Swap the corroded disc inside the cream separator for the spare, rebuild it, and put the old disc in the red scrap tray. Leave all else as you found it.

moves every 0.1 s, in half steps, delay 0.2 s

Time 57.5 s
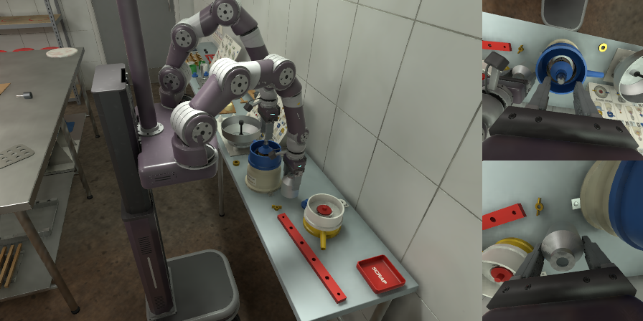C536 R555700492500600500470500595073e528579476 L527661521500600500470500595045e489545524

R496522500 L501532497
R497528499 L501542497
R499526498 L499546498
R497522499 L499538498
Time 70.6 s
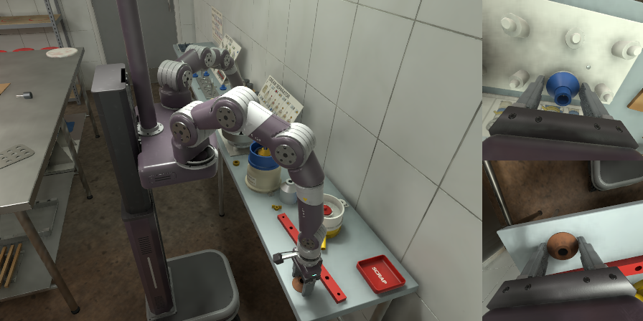C536 R552721391500600500470500595059e532597403 L497716642500600500470500595069e476609599

R497500499500500500511 L499498498500500500483
hold
hold
hold
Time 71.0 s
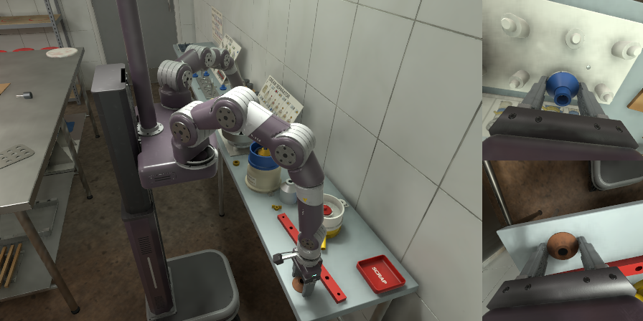C536 R552721391500600500470500595070e532598403 L497716642500600500470500595059e476609599

hold
L497498499502500499490
hold
L499498498500500500500
L499498498
hold
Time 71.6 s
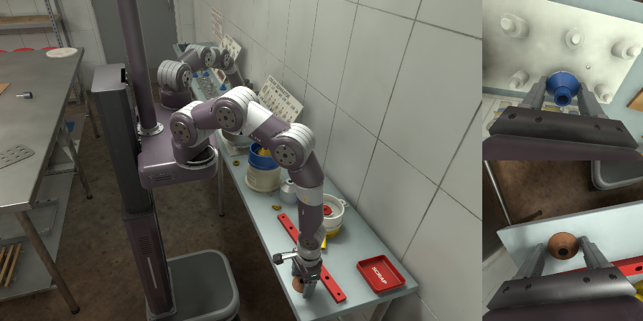C536 R551721391500600500470500595069e532598403 L497716642500600500470500595059e476608599

hold
hold
L498498501
hold
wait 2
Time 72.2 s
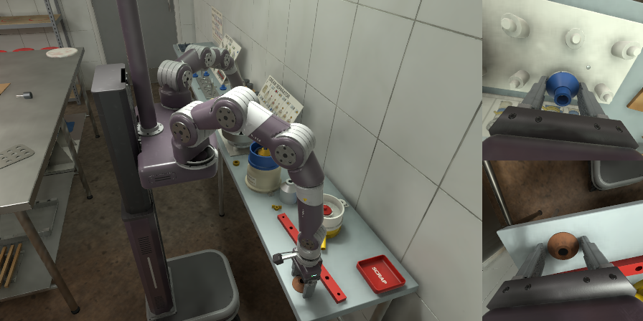C536 R551721391500600500470500595069e532598403 L497716642500600500470500595059e476609599

R499482498 L497480499
R498462501 L497460499
R499438503 L498438497
R500422512 L500422496
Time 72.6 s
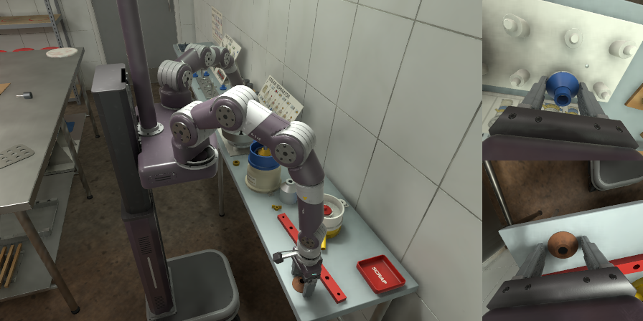C536 R551717391500600500470500595070e532594403 L497712642500600500470500595059e476604599

R498420533 L502414487
R499428558501500502504 L506416474
R501446581 L510420457
R501462594 L514426441
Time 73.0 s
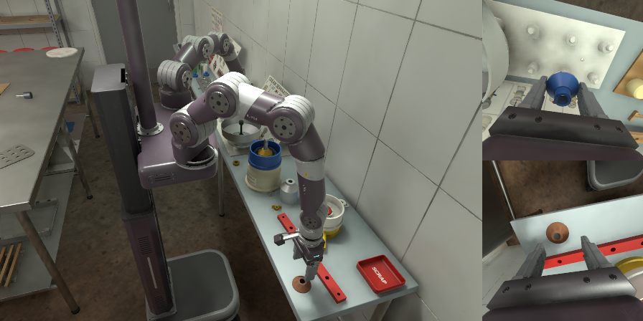C536 R552701399500600499470501595074e530578410 L498695639500600501470499595059e476587596

R500474599 L518436423
R499480602502500499505 L521450409
R500480604 L522462399
R500480604503500501503 L523468396
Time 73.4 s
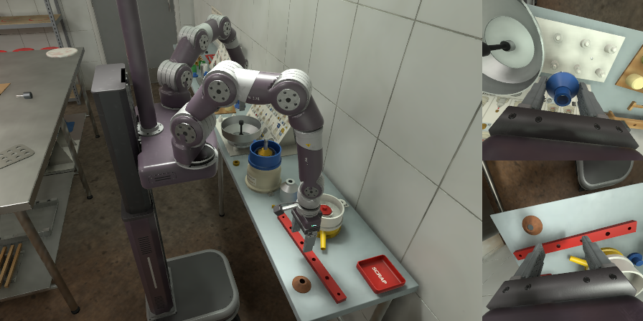C536 R552695420501600499470501596079e531571425 L502681624500600501470499595059e478570586

R500480604 L525472395
R501480606 L525472395
R501480606 L524472394
R500480604500500500505 L522472395
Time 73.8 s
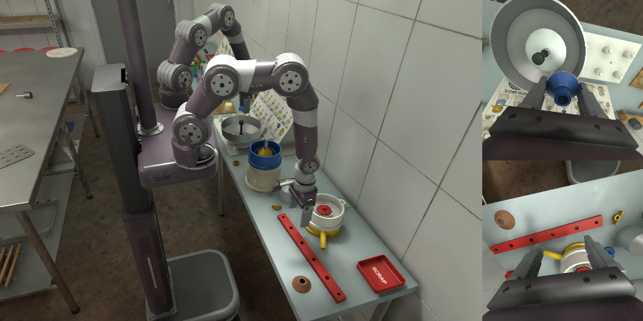C536 R553691440500600499470501596082e531568438 L506676604500600501470499595059e481561577

R500480604e490496543 L523472396e520464442
R501480606503498501500 L525472395
R502480607 L525472395
R500482604 L524474394
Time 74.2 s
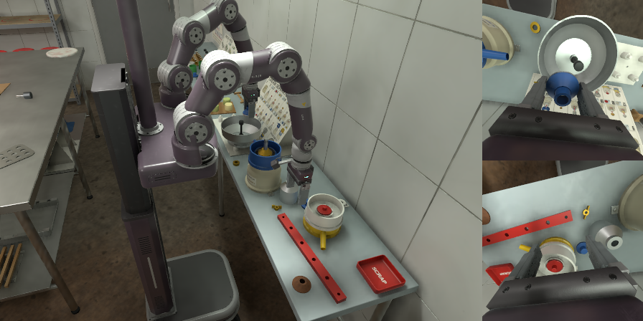C536 R554686466500600499470501595087e527565458 L513669580500600501470499595059e486551560

R500486595 L524472394
R500496583 L524472394
R501514562 L524472394
R500530539 L524472394
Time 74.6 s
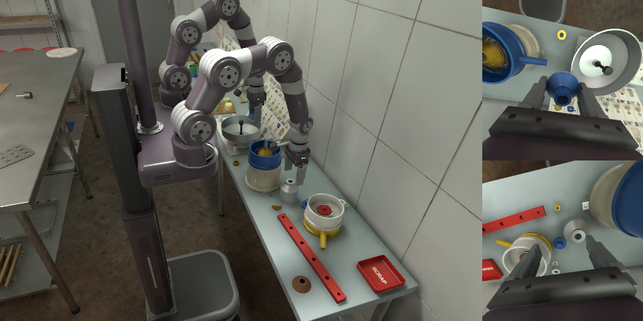C536 R554684486500600499470501595087e523566470 L518664557500600501470499595059e486545545

R501528518 L525472395
R499520505502500499500 L525472395
R498512501 L522478402
L517488414497500499500
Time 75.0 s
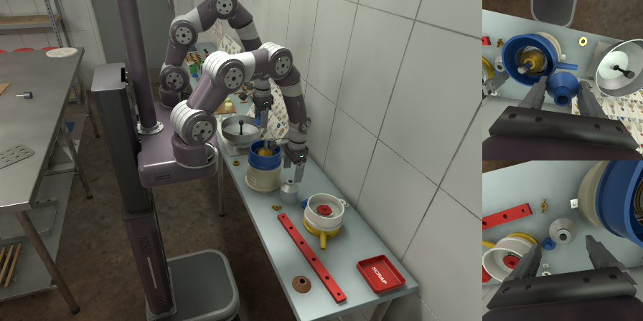C536 R554690492500600500470500595087e525571474 L524658536500600501470499595059e486542532

L512510437
L509528460
R498500501 L505528481
L502520492
